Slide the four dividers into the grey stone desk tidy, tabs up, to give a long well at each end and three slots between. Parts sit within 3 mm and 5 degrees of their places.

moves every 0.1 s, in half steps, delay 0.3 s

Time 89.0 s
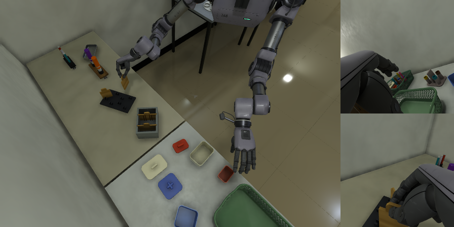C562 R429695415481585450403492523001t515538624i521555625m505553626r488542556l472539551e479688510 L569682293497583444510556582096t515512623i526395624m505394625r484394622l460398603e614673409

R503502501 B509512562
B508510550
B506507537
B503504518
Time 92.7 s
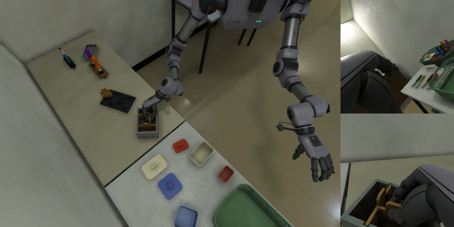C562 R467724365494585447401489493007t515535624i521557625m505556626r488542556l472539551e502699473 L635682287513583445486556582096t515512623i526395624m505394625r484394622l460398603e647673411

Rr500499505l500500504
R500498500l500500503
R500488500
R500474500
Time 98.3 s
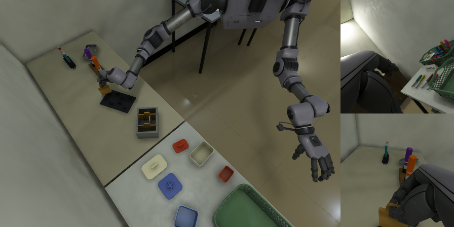C562 R394707412454587486457491590001t515538625i521554626m505554625r489540561l473537555e472668466 L634682287512583445486556582096t515512623i526395624m505394625r484394622l460398603e647673411

R577486438499458498500
R578488440499458498500
R576490441499458498500r500501499l500501499
R574490442499460498500
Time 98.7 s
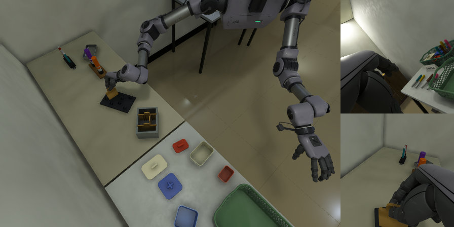C562 R410701401459588474434491574001t515538625i521554626m505554625r488541558l473538553e468662474 L635682287513583445486556582096t515512623i526395624m505394625r484394622l460398603e647673411

R575488439500460500500
R575488439500460500500
R574488442500460500500r500501499l500501499
R574488442500460500500
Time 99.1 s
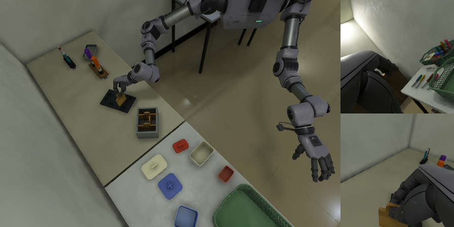C562 R427699388469588464415492551001t515538625i521554626m505554625r488542556l473539552e469665474 L635682287513583445486556582096t515512623i526395624m505394625r484394622l460398603e647673411

R572490442499460498500
R572492442497460499500
R564496449498466501500
R544504466500476500500
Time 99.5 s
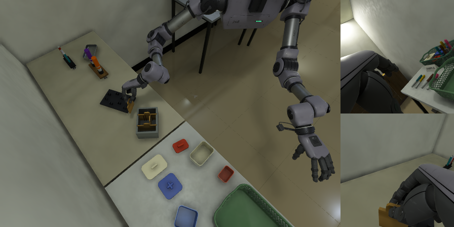C562 R443696375481588457404491525001t515538625i521554626m505554625r488543555l472540551e477676470 L635682287513583445486556582096t515512623i526395624m505394625r484394622l460398603e647673411

R525512478500484500500
R510512491
R503506497
R502502499
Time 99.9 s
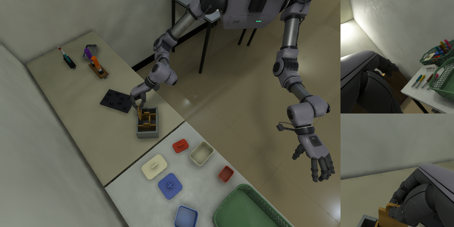C562 R456696365492588453400491501001t515538625i521554626m505554625r488543555l472540551e485684465 L635682287513583445486556582096t515512623i526395624m505394625r484394622l460398603e647673411

hold
hold
R498504501497500497500
R499506503494502494500
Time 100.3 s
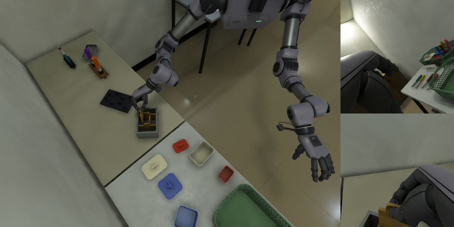C562 R458697364493588453400491498001t515538625i521554626m505554625r488543555l472540551e487686464 L635682287513583445486556582096t515512623i526395624m505394625r484394622l460398603e647673411

R499508503
R498510501
R500516500
R500518500
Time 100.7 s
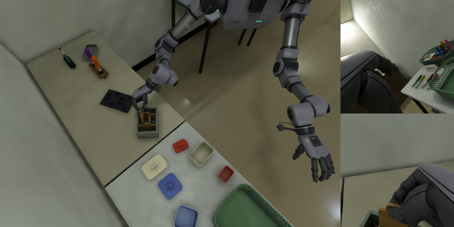C562 R458698364494587452400493498001t515538625i521554626m505554625r488543555l472540551e486685466 L635682287513583445486556582096t515512623i526395624m505394625r484394622l460398603e647673411

R500524500
R500526500
R500528500
R500530500
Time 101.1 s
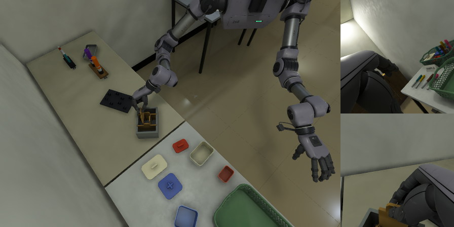C562 R457701364495587451400494499001t515538625i521554626m505554625r488543555l472540551e486686467 L635682287513583445486556582096t515512623i526395624m505394625r484394622l460398603e647673411

R500546500
R500562500
R501570502
R501564502t501511496i499493497m500496498
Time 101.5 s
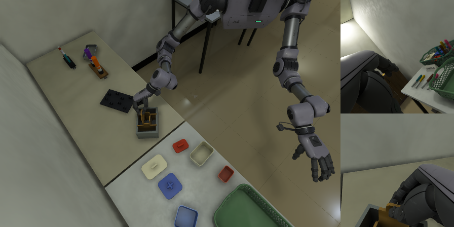C562 R457707364495587451400494499001t515538625i521554626m505554625r488543555l472540551e489689467 L635682287513583445486556582096t515512623i526395624m505394625r484394622l460398603e647673411

R500546500t500504499i500498499m500499499
R499528498t500499500i500501500m500501500
R500512500
Rt500499500m500501500
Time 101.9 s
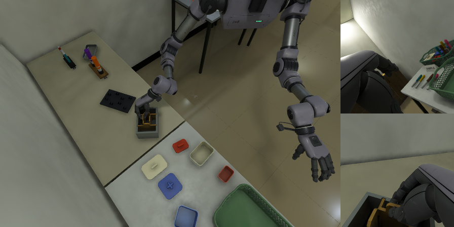C562 R458720364495587451400494499002t515538625i521554626m505554625r488543555l472540551e495694469 L635682287513583445486556582096t515512623i526395624m505394625r484394622l460398603e647673411

Rt500499500i500501500m500501500
Rt500497500i500503500m500503500
Rt500495500i501507500m500504500r500499503l500499502
Rt500497500i501505500m500504500r500497506l501498505
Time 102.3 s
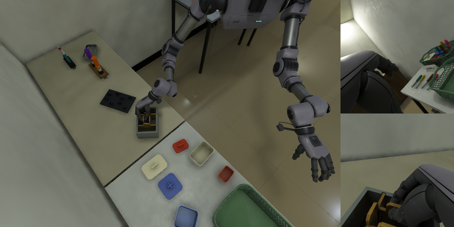C562 R457724364495587451400494499005t514536625i521555626m505556625r488543555l472540551e497695469 L634682287512583445486556582096t515512623i526395624m505394625r484394622l460398603e647673411

Rt501500500r500498508l501498506
R499498498l500499505
R497496499r500500504l500500504
R497486499
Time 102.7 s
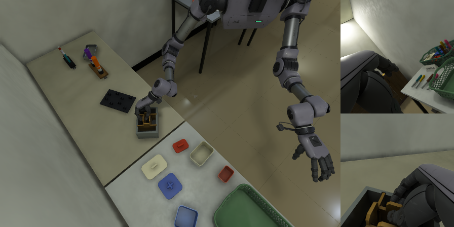C562 R458724364495587451400494499014t514532625i522561626m505560625r489541560l473538554e497695469 L635682287513583445486556582096t515512623i526395624m505394625r484394622l460398603e647673411

R498468501i500499499r500500502
R501450502t500497499i500503499m500503500
R504440505t500494500i501507500m500507500
R517436514t500490500i501510500m500509500
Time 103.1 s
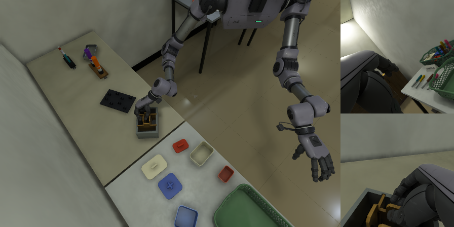C562 R457722364495587451400494499013t515533625i522561626m505561625r489540565l473538559e496694469 L635682287513583445486556582096t515512623i526395624m505394625r484394622l460398603e647673411

R534434527t500489500i501510500m500510500
R546436540t500490500i501509500m500510500
R550440545
R542452539m500503500
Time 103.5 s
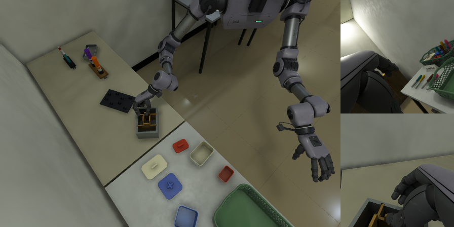C562 R460709366495587450400494499029t515525625i522569625m505569625r489540566l473538559e491690469 L634682287512583445486556582096t515512623i526395624m505394625r484394622l460398603e647673411

R532464528
R519480515
R509492508
hold
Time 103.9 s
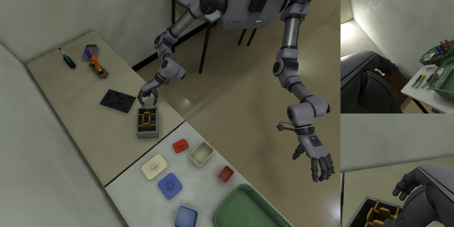C562 R469698374495587450400494499044t515517625i523576625m505577625r489540566l473538559e485686475 L635682287512583445486556582096t515512623i526395624m505394625r484394622l460398603e647673411

hold
hold
hold
hold
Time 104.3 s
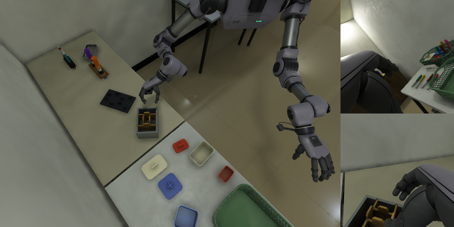C562 R470696376495587451400494499045t515517625i523576625m505577625r489540566l473538559e484685476 L635682287512583445486556582096t515512623i526395624m505394625r484394622l460398603e647673411

hold
hold
hold
hold
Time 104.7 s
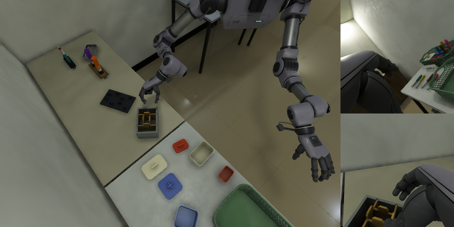C562 R470696376495587451400494499045t515517625i523576625m505577625r489540566l473538559e484685476 L635682287513583445486556582096t515512623i526395624m505394625r484394622l460398603e647673411

hold
hold
hold
hold
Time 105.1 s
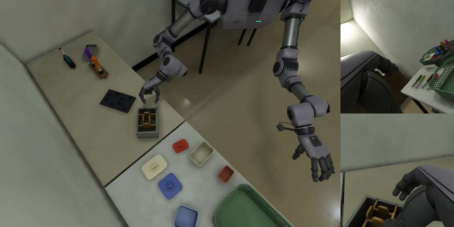C562 R470696376495587451400494499045t515517625i523576625m505577625r489540566l473538559e484685476 L635682287513583445486556582096t515512623i526395624m505394625r484394622l460398603e647673411

done
